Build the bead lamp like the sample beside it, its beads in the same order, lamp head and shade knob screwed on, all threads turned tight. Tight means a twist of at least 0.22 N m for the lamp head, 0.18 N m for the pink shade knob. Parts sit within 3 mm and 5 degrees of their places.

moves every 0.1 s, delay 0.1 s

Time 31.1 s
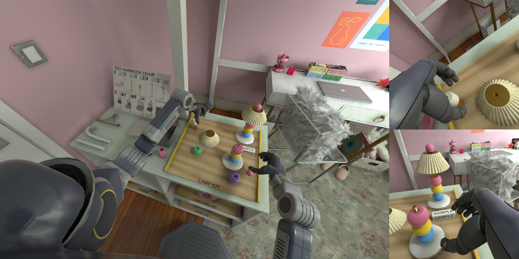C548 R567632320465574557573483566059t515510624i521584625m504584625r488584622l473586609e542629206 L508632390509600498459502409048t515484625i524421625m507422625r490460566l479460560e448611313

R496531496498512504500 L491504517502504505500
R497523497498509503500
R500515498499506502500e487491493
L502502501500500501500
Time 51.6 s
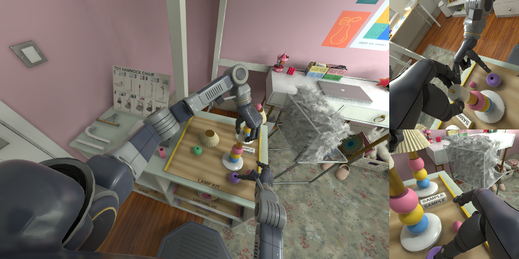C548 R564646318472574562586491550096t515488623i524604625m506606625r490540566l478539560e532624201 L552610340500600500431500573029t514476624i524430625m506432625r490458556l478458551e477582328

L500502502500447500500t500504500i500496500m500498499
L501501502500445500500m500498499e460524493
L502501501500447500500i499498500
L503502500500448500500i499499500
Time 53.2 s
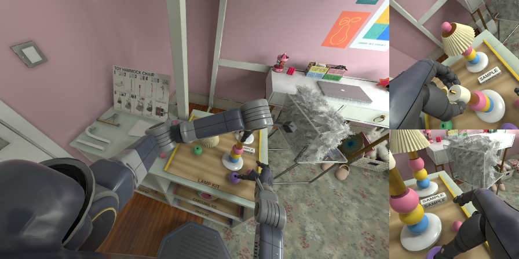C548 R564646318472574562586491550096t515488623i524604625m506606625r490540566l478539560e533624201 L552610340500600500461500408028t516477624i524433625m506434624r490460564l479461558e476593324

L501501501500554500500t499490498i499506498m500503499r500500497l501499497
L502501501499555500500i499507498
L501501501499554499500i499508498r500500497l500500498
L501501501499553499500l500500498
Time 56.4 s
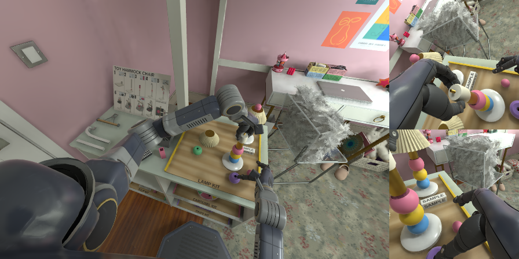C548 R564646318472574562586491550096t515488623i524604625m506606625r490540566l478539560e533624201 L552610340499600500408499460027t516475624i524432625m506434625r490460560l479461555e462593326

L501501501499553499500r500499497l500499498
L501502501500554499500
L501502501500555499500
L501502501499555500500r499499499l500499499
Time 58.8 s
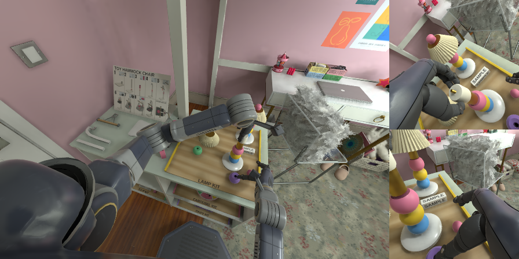C548 R565646318472574562586491550096t515488623i524604625m506606625r490540566l478539560e533624201 L552610340501600500450500413031t514477625i524431625m507430625r490460566l478461559e469595324

L503502501500453501500t502498500m500501500
L503501501500474501500t502493499i500504500m500504499r500500499l501500500
L502501501500499501500t502488498i499505499m500505498r500500497l501500497
L501502503500526501500t502487497i499505499
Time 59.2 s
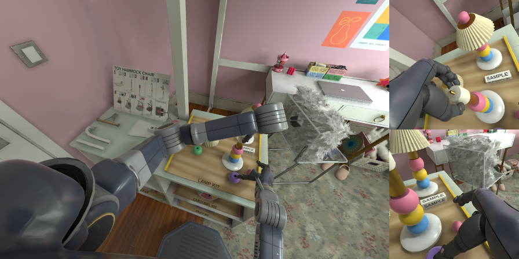C548 R564646318472574562586491550096t515488623i524604625m506606625r490540566l478539560e532624201 L552610340501600501500501400030t514477624i524432625m506433625r490460566l479461559e483592322

L501502503500545501500m500504499r500500497e454508509
L501502502499553500500i500505499r500500497l501500497
L502502501499555500500t499488498r500500497
L502502501500555500500t498489498r500500497e460504502
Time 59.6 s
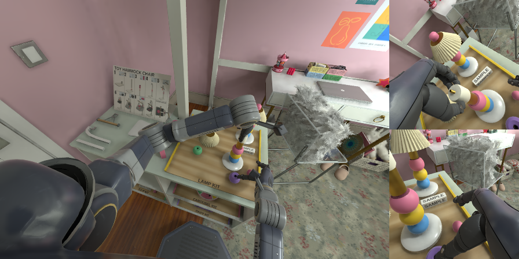C548 R564646318473574562586491550096t515488623i524604625m506606625r490540566l478539560e533624201 L552610340500600500447500415027t516476624i523433625m507434624r490460562l479461556e470595325

L502501502500555500500r500500497l500500498
L501501502499554499500
L501501502499553499500
L501501502500553499500t498490498r500499498l500499498
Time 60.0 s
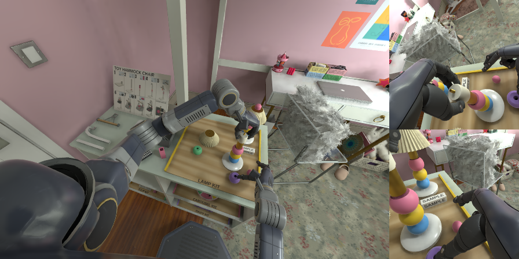C548 R564646318472574562586491550096t515488623i524604625m506606625r490540566l478539560e533624201 L552610340500600500400500491027t516475624i524432625m507433624r491460559l479461553e461594326

L501502501500555499500
L501502502499555500500
L502501502499550500500t499494498i499505499m500504499
L502501502499529499500t500498500i500501500m500501500
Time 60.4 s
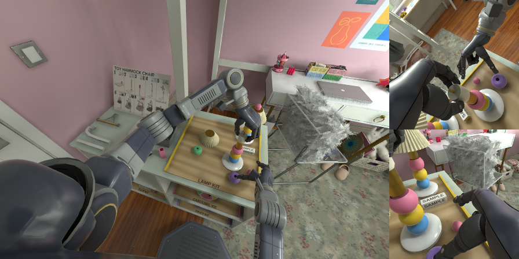C548 R564646318473574562586491550096t515488623i524604625m506606625r490540566l478539560e533624201 L552610340499600500424499565027t514474624i524432625m507433625r491459557l479460552e471586328

L501501502499504499500t501501500i500499500m500499500r500500501l500500501e491500502
L500501502500477500500t501502500i500498500m500498500
L500502502500456501500t501504500i500497500m500497500
L501501502500447500500t500505500i500496500m500497500
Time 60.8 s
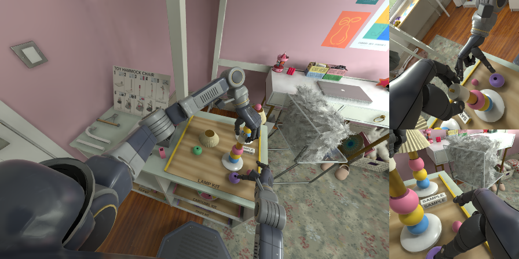C548 R564646318472574562586491550096t515488623i524604625m506606625r490540566l478539560e532624201 L551611340500600500419500559032t515476624i524428626m507429625r491459558l479460552e473584329

L502501502500446500500t500505500i499496499m500496499r500500503l500500502e461521494
L503501501499447500500r500500504l500501503
L503501500499448500500i499500500m500498500
L502501500500449500500
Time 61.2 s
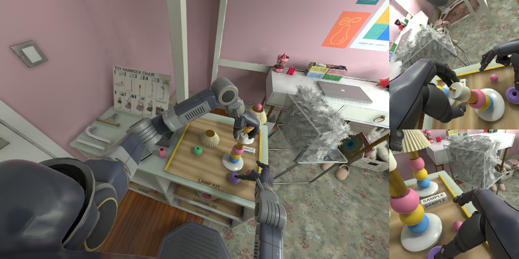C548 R565646318472574562586491550096t515488623i524604625m506606625r490540566l478539560e533624201 L552610340500600500400500491040t515481624i524424625m507426625r491460560l478460554e461592327

L502502501500449500500t500496500i500502500m500502501r499500505l500500505
L502502502500447500500t500490500i500510500m500511500
L502502501500446501500t500496500i500502500m500501500r499500503l501500503e529496499
L503502501500445501500t500501500i500501500m500502500r500500501
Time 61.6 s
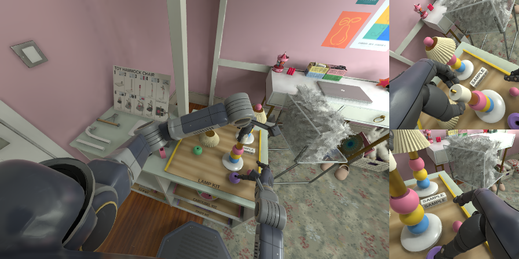C548 R565646318472574562586491550096t515488623i524604625m506606625r490540566l478539560e533624201 L552610340501600500445500417031t514477624i523430625m507431625r490460566l478461559e467594325

L503502502500448501500i500505500m500504500
L503501501500467501500t502494499i500504499m500504499r500500499
L502501501500491501500t502488498i500506499m499505499r500500497l500500498
L500502502499519501500t502485497i500504498m499504498l500500497e476502507
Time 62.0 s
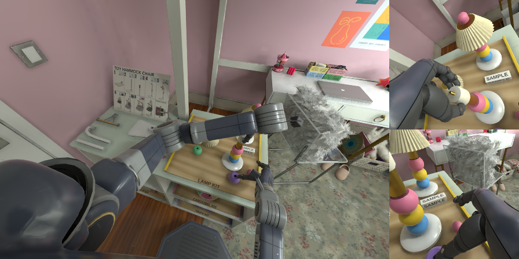C548 R564646318472574562586491550096t515488623i524604625m506606625r490540566l478539560e532624201 L552610340501600501500501400031t514479624i523433625m507433625r490460566l479461559e483591323

L500502503499541501500t501487498r500500497
L501502502500551500500i499504499r500500497l501500497e449508508
L502502502500554500500t498489498r500500497
L501502502500554500500r500500497l501499498
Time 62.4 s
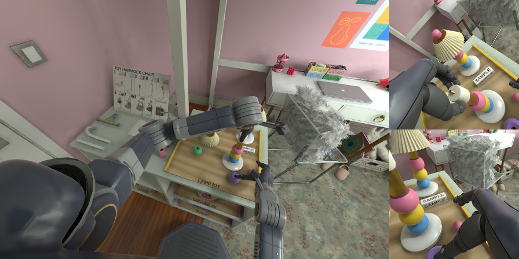C548 R564646318472574562586491550096t515488623i524604625m506606625r490540566l478539560e533624201 L552610340500600500444500417027t517476624i524433625m506434624r490460562l479461556e471592326

L501502502500553500500i499505499r500500497l500500498
L501502502500552499500
L501502503499552499500t497490498i500506499r500499497l500500498
L501502503499553500500
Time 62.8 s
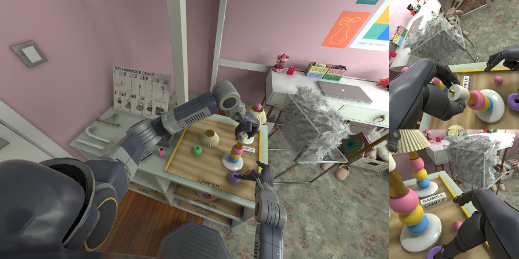C548 R564646318472574562586491550096t515488623i524604625m506606625r490540566l478539560e533624201 L552610339500600500402500482027t516475624i523432625m506433625r490460559l479461553e460593326

L501502503500555499500e511484507
L502502503500555499500m501505499r500499499l500499499
L502502503499554499500
L502501502499539499500
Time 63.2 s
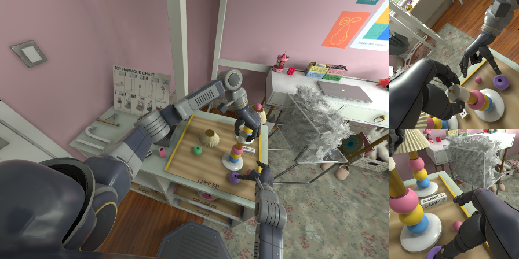C548 R564646318473574562586491550096t515488623i524604625m506606625r490540566l478539560e533624201 L552610340500600500420500560027t515474624i524432625m506432625r490459557l479460552e469586329

Lt498492498m500506498r499499499l500499499
L501501503500504500500
hold
hold
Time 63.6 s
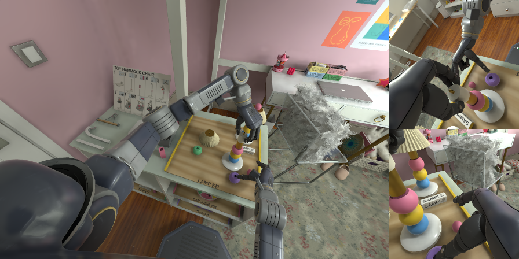C548 R564646318473574562586491550096t515488623i524604625m506606625r490540566l478539560e533624201 L552610340500600500437500578027t514475624i524432625m507432625r490458556l478458551e477581329

Lr500499500
L502502502499495500500t500497499i499503499m500503499
L501502503500477500500t500501500i500499500m500499500r500501500
L501502504500457500500t500502500i500498500m500498500r500501500e454523500
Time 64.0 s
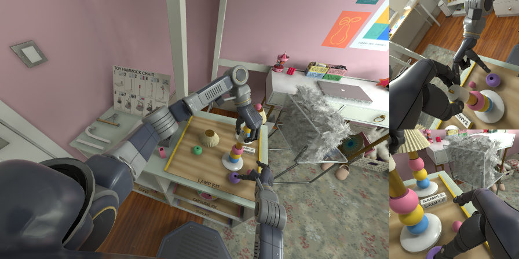C548 R564646318472574562586491550096t515488623i524604625m506606625r490540566l478539560e532624201 L552610339500600500431500572028t514475624i524432625m507432625r490457556l478458551e476581329

L501502503500448500500t501503500i500497500m500497500
L501501502499446500500t500504500i500497500m500497500
L502501501499447500500t501505500i499497500m500496500r500501502l500500502e474522491
L503501500500448500500i499497500r500501506l500501503e489522489
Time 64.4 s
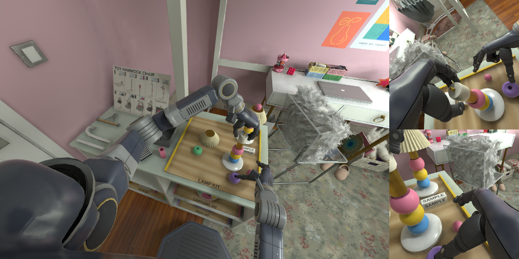C548 R565646318472574562586491550096t515488623i524604625m506606625r490540566l478539560e533624201 L552610340500600500400500503036t514478624i525427625m507428625r490458556l478458551e462590328

L503502501500447500500i499498500m499498500r500501505l501502506
L502502501500446500500t501496500i500504500m499504500r500501508l501502507
L502502501500446501500t500494500i500511500m499510500
L502502502500446501500t500498500i500501500m500501500
